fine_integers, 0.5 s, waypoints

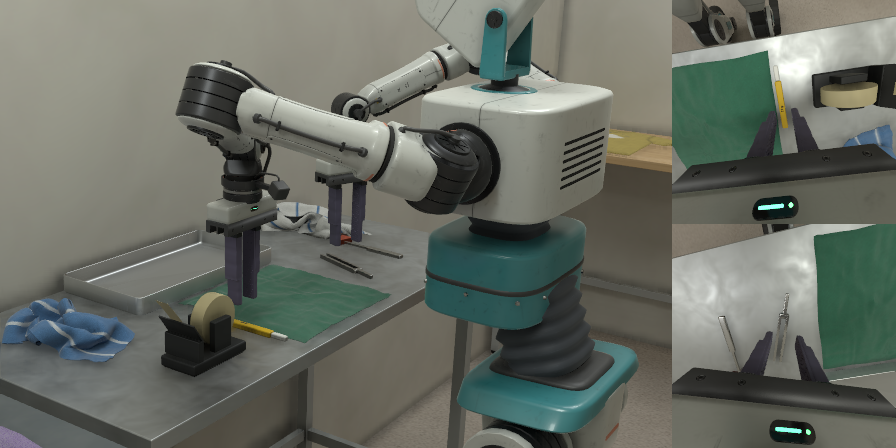R 466 -177 886, 0 0 -100, 32 95 0, 43. L 420 202 885, 0 0 -100, -2 100 0, 29. Base. Camera -536 1354 1446, 53 -80 -28, -82 -57 3
46589,-17715,88611,-5132,-30967,52,4252,41981,20197,88548,280,-31374,47,2851,0,0,0

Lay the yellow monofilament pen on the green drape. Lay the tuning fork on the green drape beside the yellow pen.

46389,-18164,83534,-5139,-30980,45,4252,41730,19701,83724,282,-31393,50,2851,10,-4,-4
